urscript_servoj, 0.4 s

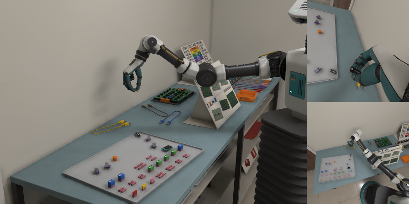R joints 78 29 52 26 -98 -10, 634 -473 231, -10 14 -99, 99 -5 -10, 11, tips 15 33 125, 24 58 126, 7 59 126, -10 42 57, -21 41 52. Torso joints 280. Base. Camera 1292 1086 722, -41 -85 -31, -90 44 0
servoj([1.3599, 0.5108, 0.9106, 0.4499, -1.7108, -0.1731])
rq_move(227)
set_thumb([0.015, 0.033, 0.125])
set_index([0.024, 0.058, 0.126])
set_middle([0.007, 0.059, 0.126])
set_ring([-0.010, 0.042, 0.057])
set_little([-0.021, 0.041, 0.052])
set_torso([0.280])
set_base([0.000, 0.000, 0.0000])

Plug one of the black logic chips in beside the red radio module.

servoj([1.4607, 0.6888, 0.8737, 0.5626, -1.7923, -0.1434])
rq_move(255)
set_thumb([0.017, 0.041, 0.122])
set_index([0.023, 0.054, 0.125])
set_middle([0.006, 0.055, 0.124])
set_ring([-0.011, 0.041, 0.057])
set_base([0.000, 0.000, -0.0001])
